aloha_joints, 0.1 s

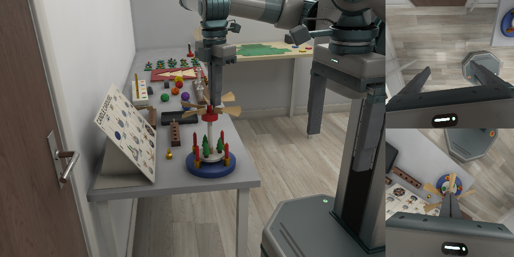R joints 103 13 -93 105 -78 87 69, 516 32 210, 0 0 -100, -36 93 0, 2. L joints 107 80 -86 125 105 -105 48, 414 442 259, 0 0 -100, 0 -100 0, 128. Torso joints 582. Base. Camera 766 892 541, -18 -89 -42, -97 22 -4
[1.873, 1.399, -1.496, 2.190, 1.835, -1.841, 0.829, 1.00, 1.800, 0.234, -1.627, 1.828, -1.359, 1.511, 1.212, 0.02, 0.582, 0.000, 0.000, 0.000]

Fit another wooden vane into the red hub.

[1.874, 1.399, -1.495, 2.190, 1.836, -1.841, 0.830, 1.00, 1.798, 0.235, -1.628, 1.831, -1.362, 1.510, 1.213, 0.00, 0.583, 0.000, 0.000, 0.000]
